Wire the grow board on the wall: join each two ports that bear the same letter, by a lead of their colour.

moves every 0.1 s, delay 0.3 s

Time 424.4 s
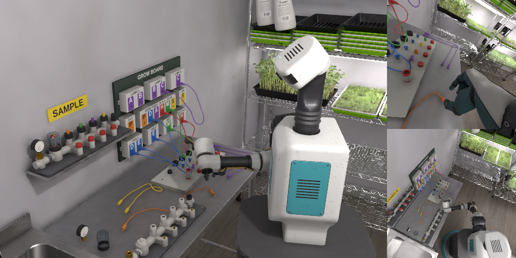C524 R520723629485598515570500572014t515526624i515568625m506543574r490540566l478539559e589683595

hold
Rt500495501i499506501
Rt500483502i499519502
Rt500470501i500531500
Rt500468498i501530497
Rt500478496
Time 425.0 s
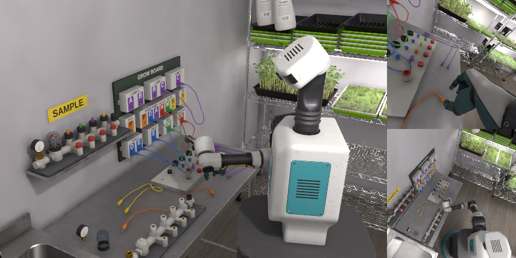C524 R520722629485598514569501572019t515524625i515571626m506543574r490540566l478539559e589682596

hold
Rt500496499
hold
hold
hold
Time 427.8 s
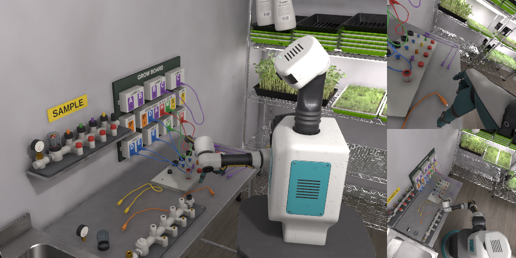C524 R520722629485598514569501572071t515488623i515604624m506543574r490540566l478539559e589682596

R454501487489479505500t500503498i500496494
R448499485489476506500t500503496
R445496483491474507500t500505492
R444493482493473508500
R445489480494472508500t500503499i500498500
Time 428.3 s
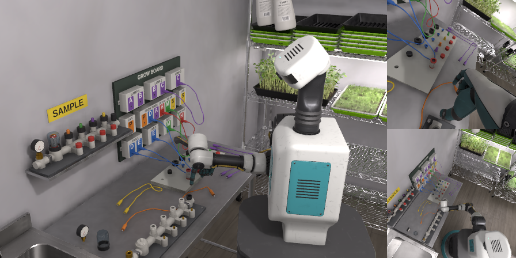C524 R503724623478597494548516586045t515504624i515584617m506543574r490540566l478539559e581687592

R448488480495472508500t500499501i501500500
R451488480497472508500t500501498i500501500
R453488480498472507500i500501500
R457489480498472507500
R460490480499472507500
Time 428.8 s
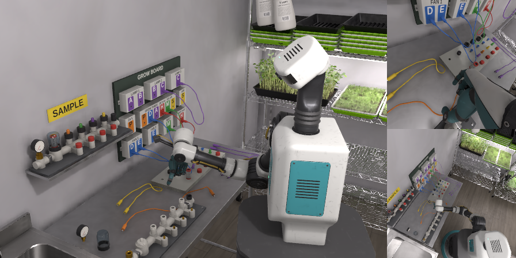C524 R475720613475592470499531595040t515508619i515584617m506543574r490540566l478539559e563694584

R463491479500471507500
R465492479500471507500
R469493479500472508500
R471495479500472508500
R474497479500472509500
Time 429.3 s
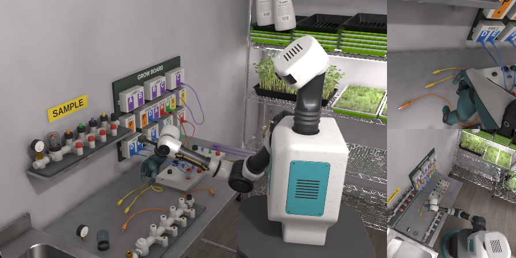C524 R453715602484589456449530580039t515510616i515584617m506543574r490540566l478539559e547693578

R475498479500473510500
R476500479501474511500
R476502479501474513500
R476510479501476514500
R478519481501480514500
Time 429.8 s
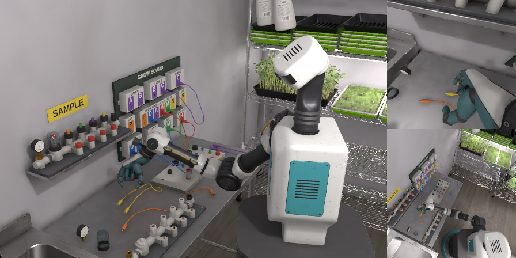C524 R439714591494587450413520544039t515510616i515584617m506543574r490540566l478539559e536689575

R487531485501488509500
R496538491501496504500
R501532494
R502520496
R502508498
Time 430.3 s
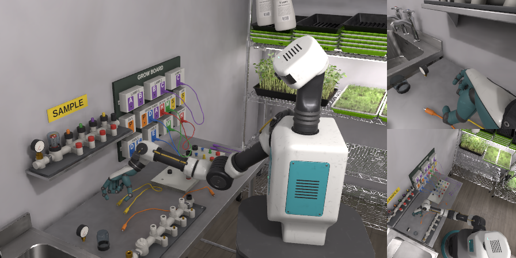C524 R428725582494586449401501513039t515510616i515584617m506543574r490540566l478539559e528686571

hold
hold
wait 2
R502497499
R503497499
hold
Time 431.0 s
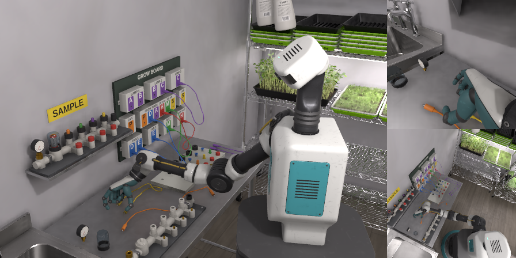C524 R428733582494586450401500513039t515510616i515584617m506543574r490540566l478539559e528687568

hold
hold
Rt501510492i502488491
Rt501512491
Ri501491493
Rt501506497i501493498
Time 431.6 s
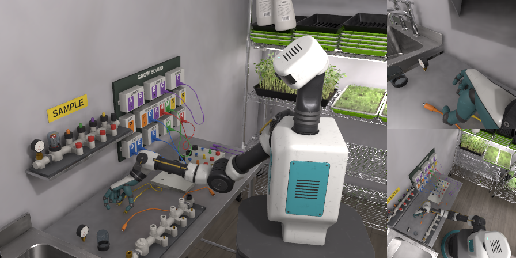C524 R429733582494586450401500513038t515510615i515584616m506543574r490540566l478539559e528687569

Rt500502499i500495500
Rt500501500
Rt500502500
Rt500501500
Rt501502499i501496499m500500499r500500499
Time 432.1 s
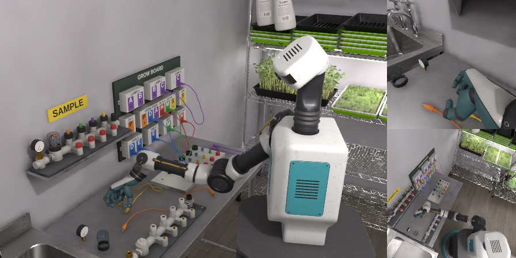C524 R429733582494586450401500513018t516523606i517568608m506543574r490540566l478539559e528687569

Rt501502500i500499500m500500501r500500501
Rt501504499i501497499m500500499r500500499
Rt500501500i500502500m500500501r500500501
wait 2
R503499495
R506501491
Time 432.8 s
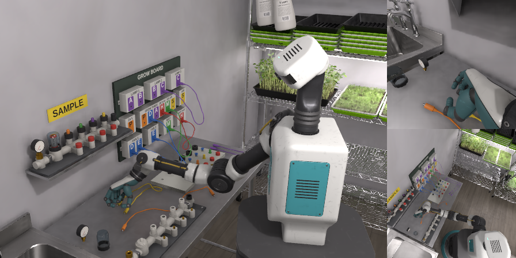C524 R429733582494586450401500513012t517527606i518565607m506543574r490540566l478539559e528687569

R511505484500501500500
R514508479500502500500
R515511476500503500500
R514514477
R511520483500501500500
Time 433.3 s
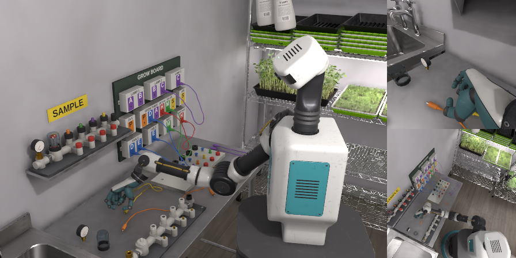C524 R431734579493586450401500514014t517526606i518567607m506543575r490540566l478539559e532690567

R506523490500501500500
R502519496
R501512498
R501505499
hold
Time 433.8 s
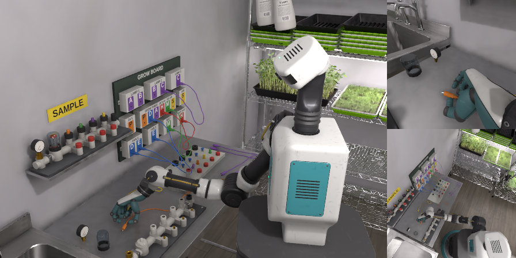C524 R437744569492586450401500517014t517526606i518567607m506543575r490540566l478539559e539698561

Rt500500501
Rt500504501i500496501
hold
Rt500504500i500495500
Ri500495500
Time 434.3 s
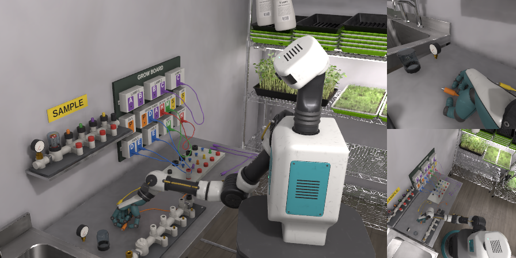C524 R437747569491586450402500517014t518527606i518568607m506543575r490540566l478539559e539698560

Rt499502500i500495500
Rt500502500i501495500
Rt500503500i501495500
Rt500503500i501495500
Rt500499500i500499500
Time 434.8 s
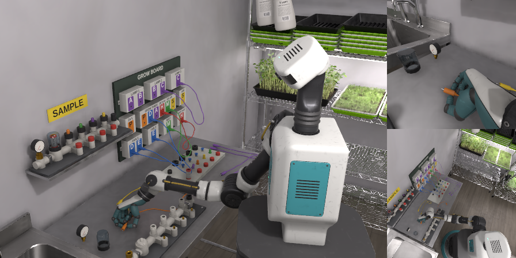C524 R437747569491586450402500517006t518531606i518561608m506543574r490540566l478539559e539698560

Rt500504498i501495497m500500498r500500498l501500499
Rt500509496i501491495m500500497r500500497l501500497
Rt501512494i502489493m500500497r500500497
R501499499i502489494m500500497r500500497l501500497
R501495499m500500497r500500497
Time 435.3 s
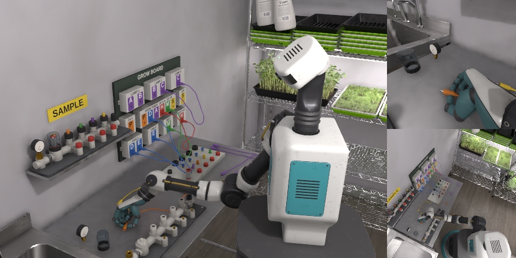C524 R437747569491586450402500517002t518533606i519557608m506543574r490540566l478539559e539698560

R501491498t501511495m500500497r500500497l501501498
R501487499t500508496i501492496m500500497r500500497l500500498
R501483499t500505498i501495498m500500497l500500498
R501478499m500500497r500501497l500500498
R501473499m500500497l500501498
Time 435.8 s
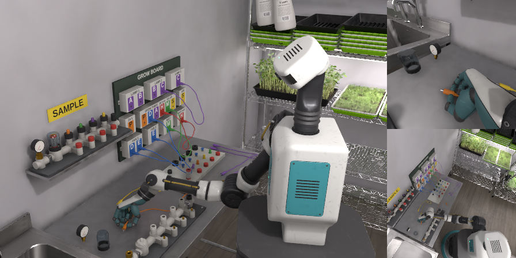C524 R437746569492586450401500517001t518534606i519556607m507544569r490540561l479539555e539698560

R500472499m500500497
R500473499m500501498r500501499l500501499
R500479499
R501486499
R501492499r499501499l500501499
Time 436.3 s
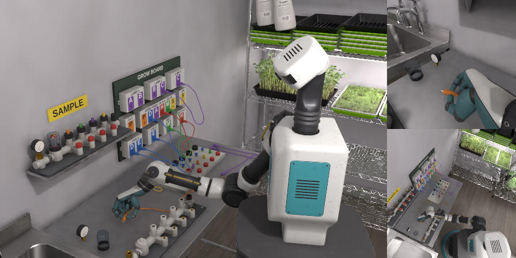C524 R437735569492586450402500517001t518534606i519557608m507544564r490541558l479540552e540698562

hold
hold
hold
hold
hold
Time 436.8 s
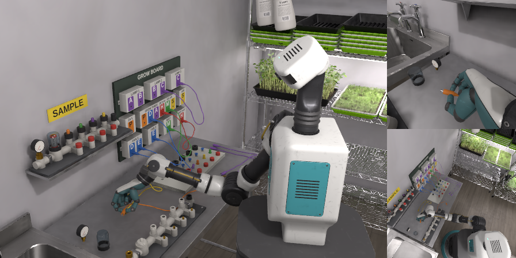C524 R437729569492586450401500517001t518534606i519557608m507544563r490542556l478542551e540697563

R500499498
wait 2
R501498499
hold
Rt501506497i501493496r500501500l500500501
R501494500500502500500t501510495i502490494
R501488500501505500500t501511494i502489493
R502478501501510499500t501512494i501488493
R503468502500515499500l501500500
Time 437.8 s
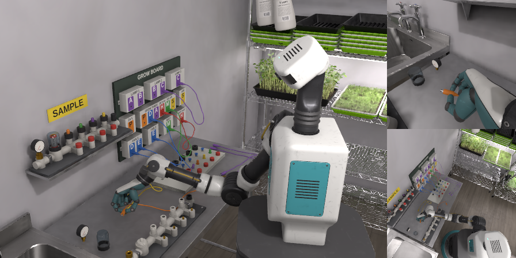C524 R437729569492586450402500517001t518534606i519556608m507544563r490543556l478542551e540697563

R504457504500521500500t502514493i498487492
R505450506500526500500t503516491i499485491
R505448507500529500500t504519489i500483489
R505449507500530501500t504521487i502481487
R506452507500529501500t504523485i504480485
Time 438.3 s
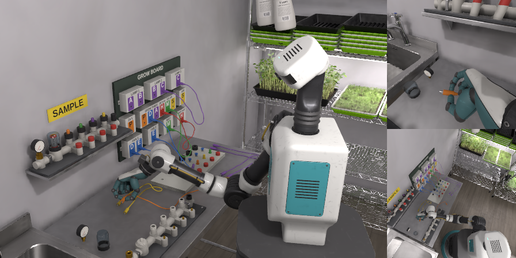C524 R437714571479587455410501543001t517534607i521556608m507544563r490543556l478542551e542699561

R508455508500529502500t504525483i505478483
R510461507499526502500
R511468505498522502500
R509478503499515502500t504524484
R506486502499509502500
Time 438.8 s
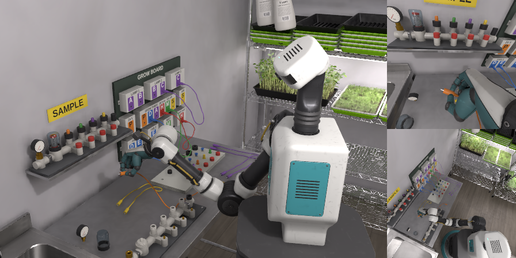C524 R440690577457585471444500583000t518535606i519556608m507544563r490543556l478542551e536699550

R504492500500505501500
hold
hold
Rt502520487i504481486m500501499r500501499l500500499
Rt502516491i504484490m500501498r500501498l500501498
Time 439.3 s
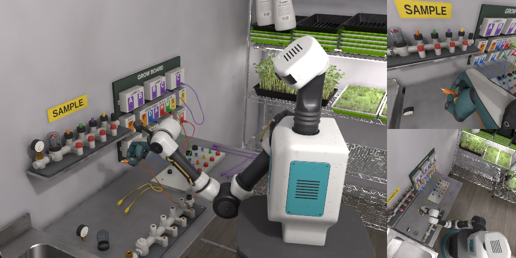C524 R443682579449583479462500592000t519535606i519556608m507544563r490543556l478542551e531697545

Rt501512494i502488493 B500498499
Rt501511494i502489493 B501490497
Rl500499501 B503479494
B505468490
Rt503512493i495489493m500500501r500500501 B506459487
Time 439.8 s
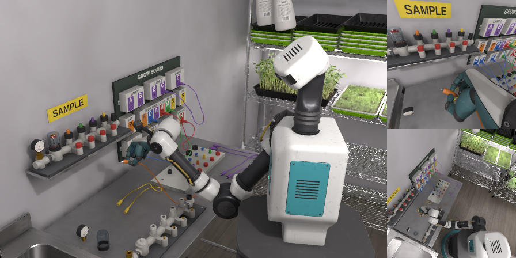C524 R443682579449584479462500592001t519535607i521556609m507545561r490544555l478543549e531697545

B506451485
B507447484
R501498498 B508443482
Rt503512493i501489493 B508443482
B507446483
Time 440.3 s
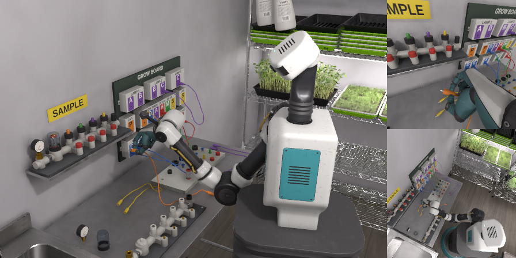C524 R447682605448584482466500594001t518534606i520556608m507545562r490544556l478542550e534697564

R501497497500500500500 B506450484
R501497496i497488492 B505456486
B505465489
B504475492
B502486496
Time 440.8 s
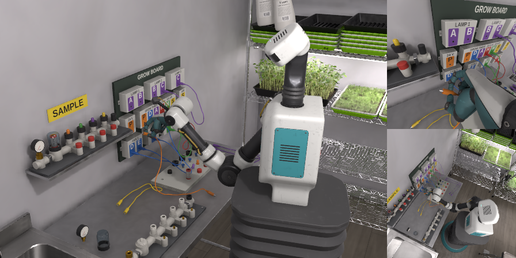C524 R455682642447584484472500596001t519534606i525555608m507545562r490544556l478542551e538697595

hold
hold
hold
hold
hold
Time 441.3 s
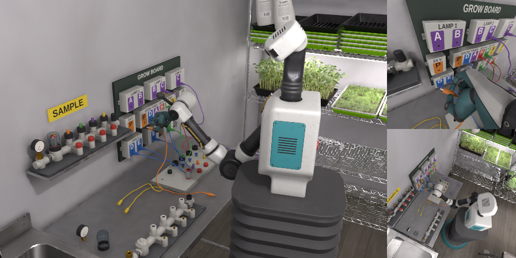C524 R458682653447584485474500596001t519534606i521556608m507545562r490544556l478542551e541697606

hold
hold
hold
hold
R499499499498502500500t503512494
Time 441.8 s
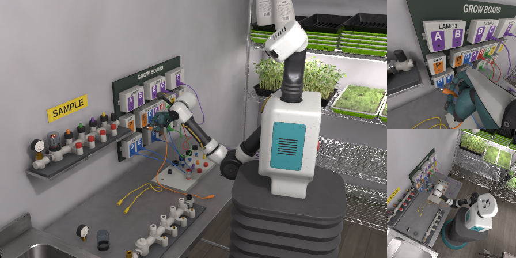C524 R458682653447584485474500596001t519534606i521556608m507545562r490544556l478542551e541697608

R498501501496506500500
R495503503492511501500
R492506504488516501500
R490507505485521501500
R490507506484524501500
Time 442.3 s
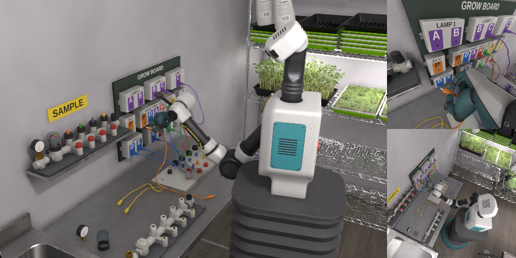C524 R457683653446583485479504598001t520534606i521556608m507545562r490544556l478542551e540697608

R491506505485525501500
R492506505486525501500
R491505506488526500500
R490505507489526500500
R488505508492522500500
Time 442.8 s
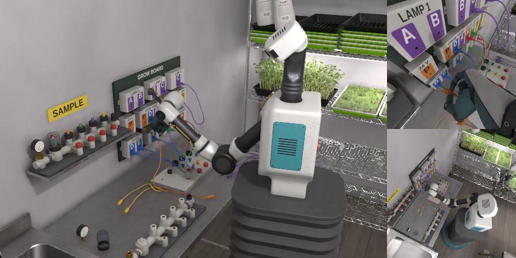C524 R451687656439578487518530594001t521534606i521556608m507545562r490544556l478542551e533692608

R486505509494516500500
R486503508497509500500
R489502506
R495500503
hold
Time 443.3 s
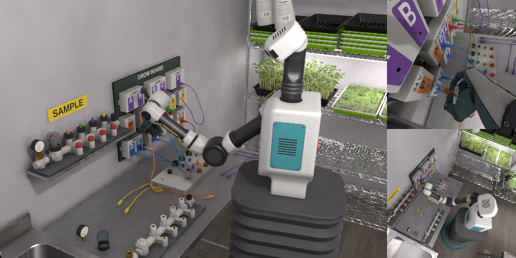C524 R445691662436577498550544575001t521534606i521556608m507545562r490544556l478542551e524683609

hold
hold
R499500499500499500500
R497501499499498500500
R495502501499496499500
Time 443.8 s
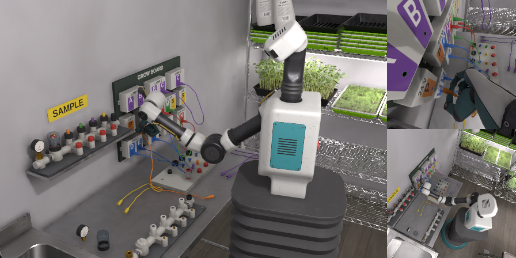C524 R442691663436577499551544574001t521534606i521556608m507545562r490544556l478542551e523681610

R493503501499495499500
R492504502499496499500
R493502502500497499500
R493500502
R494499501500499500500
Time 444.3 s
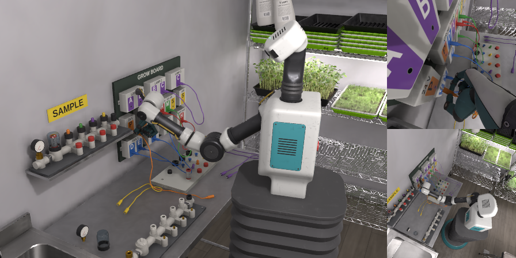C524 R440693664437577494547545576001t521534606i521556608m507545562r490544556l478542551e522680611

R497497501
R500495500
R501495499
R500495499
R500495499t501513494i500487491
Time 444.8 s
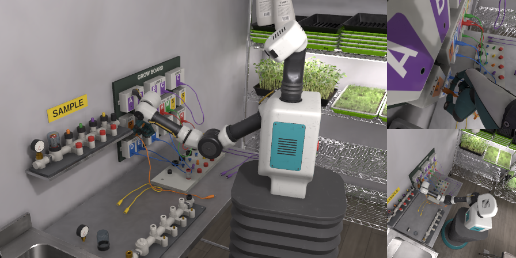C524 R437694665438578492546544577001t521534606i521556608m507545562r490544556l478542551e520677613

R500495499t502516493i501484489
R501495499t502518491i502483487
R501495499t502514493i502487491
R502496500t501511495i502489493
R502495501
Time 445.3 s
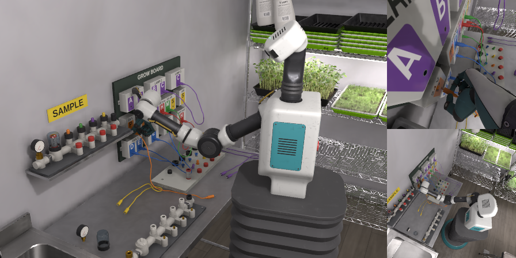C524 R436692665438578492546544577001t520535606i519556608m507545562r490544556l478542551e520676613

R501495501t501513493i501485489
R500493501t501516492i498480484
R500493500t502518490i499479482
R502494500i503481485
R501496501t503513493i503486490m500500499r500500499
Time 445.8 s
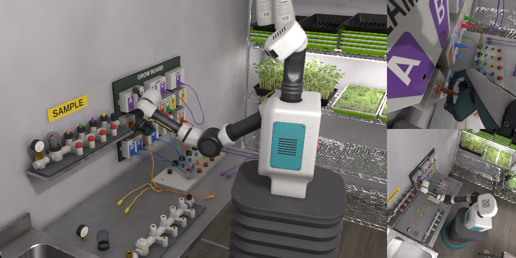C524 R437692666438578492546545577001t520535606i522557609m507545562r490544556l478542551e520676613

R500498501t503512494i503487491
Rt503515492i504485489m500500501
Rt502517491i504483487m500500501
Rt503520489i505481485r500500501
Rt503522487i506479483
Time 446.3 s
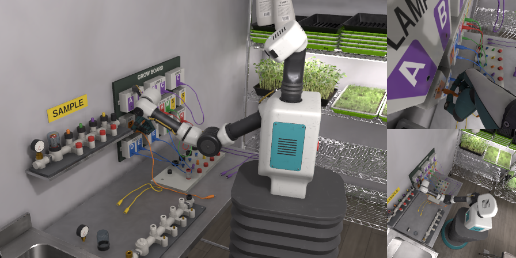C524 R437691667438578492546544577001t520535606i518556609m507545561r490543555l478542550e519675614

Rt503524485i506477481
hold
R500499500501498501500
R500500500501496502500
R498500501501495502500
R495500502
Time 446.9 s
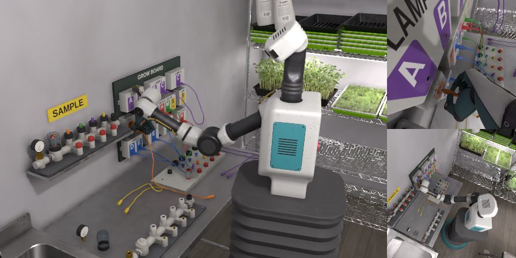C524 R437691667438578492546544577001t520535606i518556609m507545562r490543556l478542551e519675614

R493500502
R493499502
R494499502501500501500
R495499502502499503500
R495499502501498503500
